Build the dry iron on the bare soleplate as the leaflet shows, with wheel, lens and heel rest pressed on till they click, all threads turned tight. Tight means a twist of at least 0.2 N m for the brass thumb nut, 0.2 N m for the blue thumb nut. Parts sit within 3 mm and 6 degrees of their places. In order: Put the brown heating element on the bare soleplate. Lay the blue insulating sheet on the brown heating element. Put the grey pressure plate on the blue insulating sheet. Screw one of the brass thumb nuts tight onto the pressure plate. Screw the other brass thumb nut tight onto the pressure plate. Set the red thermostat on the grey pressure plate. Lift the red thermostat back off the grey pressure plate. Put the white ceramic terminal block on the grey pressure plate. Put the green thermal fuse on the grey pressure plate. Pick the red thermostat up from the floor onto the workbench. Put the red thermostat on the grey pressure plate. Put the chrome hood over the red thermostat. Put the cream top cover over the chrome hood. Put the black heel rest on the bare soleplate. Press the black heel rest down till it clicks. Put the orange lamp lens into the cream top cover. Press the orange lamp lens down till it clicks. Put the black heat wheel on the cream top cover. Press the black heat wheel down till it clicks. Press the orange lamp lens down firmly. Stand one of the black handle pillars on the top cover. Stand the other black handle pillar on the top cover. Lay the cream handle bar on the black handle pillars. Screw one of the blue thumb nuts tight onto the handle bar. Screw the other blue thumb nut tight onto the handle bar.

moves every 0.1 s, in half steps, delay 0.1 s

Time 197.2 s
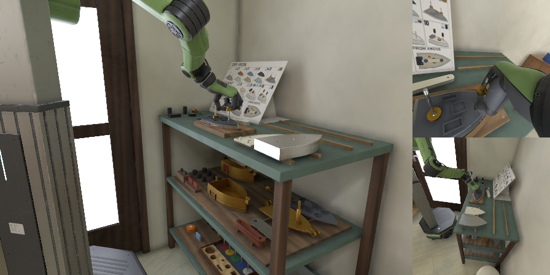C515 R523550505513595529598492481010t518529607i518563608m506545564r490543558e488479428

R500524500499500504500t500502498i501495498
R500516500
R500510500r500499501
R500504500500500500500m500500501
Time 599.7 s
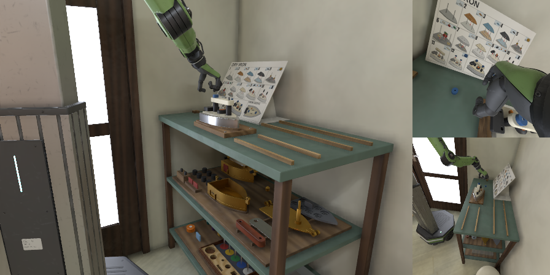C515 R504536560493599514591500541020t517522607i517572607m506544574r490540566e476473472

R488514554504468492500
R489508539505476494500
R494506521503488497500
hold
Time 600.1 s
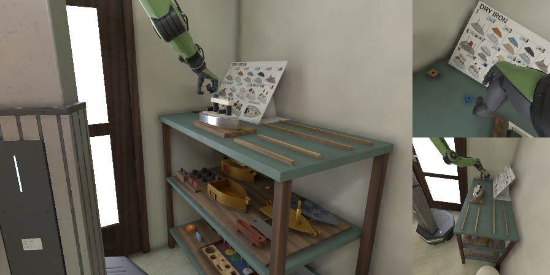C515 R501539571494599515581495559020t517522607i517572607m506544574r490540566e472473477

R500498500
R499498498500500500500
R500500500
R500510500e500510500
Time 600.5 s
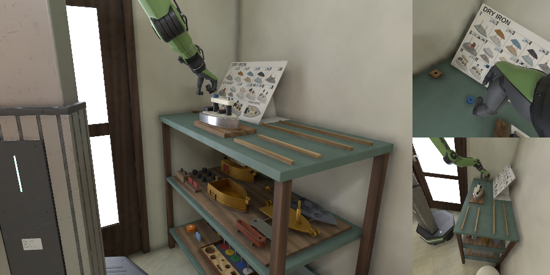C515 R501539571495599516580495560020t517522607i517572607m506544574r490540566e472473478

R500524500e502526499
R499540498e500540500
R500550500e499544503
R498554501e497544503
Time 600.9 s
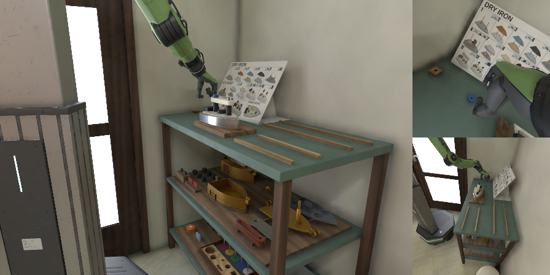C515 R501546571495599516580495560020t517522607i517572607m506544574r490540566e472480478

R498548501e499544503
R500544500e500544500
R500540500e502544499
R500532500e505542494
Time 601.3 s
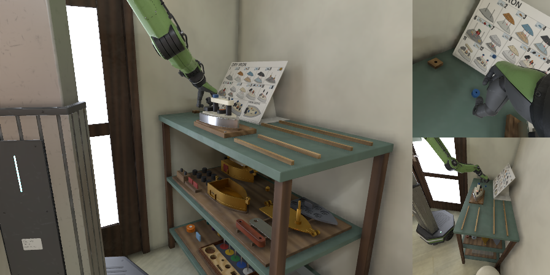C515 R501555571494599516580495560020t517522607i517572607m506544574r490540566e472488479

R500516500e503526495
hold
hold
hold
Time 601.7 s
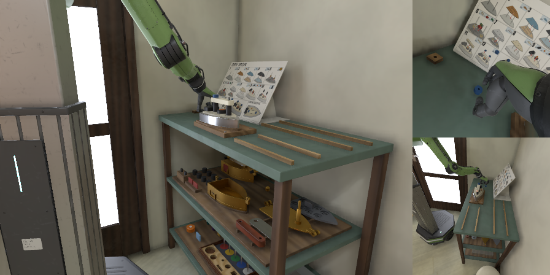C515 R501560571495599516580495560020t517522607i517572607m506544574r490540566e472494478

hold
R509512510
R519522521
R519524521
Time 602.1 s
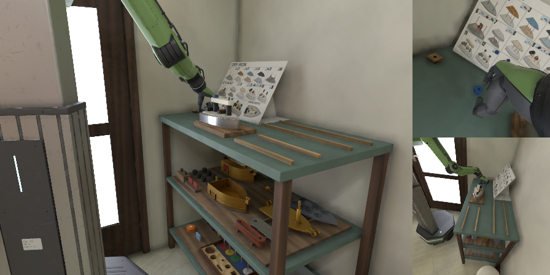C515 R503561573495599516580495560020t517522607i517572607m506544574r490540566e471493482

R512520513500498500500
R506518505
R502516499500496500500
R502514499
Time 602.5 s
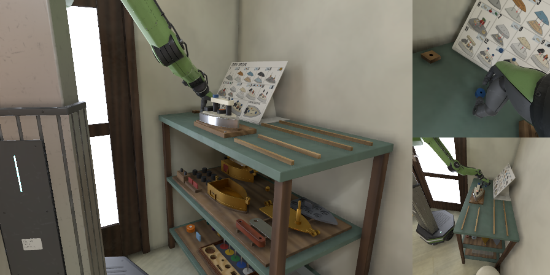C515 R505566575494599516579495561020t517522607i517572607m506544574r490540566e470492486

R503512501500498500500
R500508500
R499506498
hold
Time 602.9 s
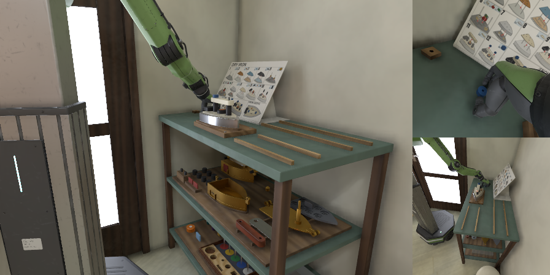C515 R505568575494599516578495562020t517522607i517572607m506544574r490540566e469492487

hold
Rt500504500i500496500
Rt500505500i500495500
hold
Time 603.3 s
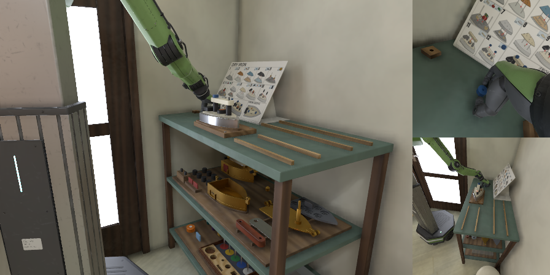C515 R505568575494599516578495562018t517524606i517570607m506544574r490540566e469492488

Ri500495500
Rt500502500i500495500
Ri501495500
Ri500499500
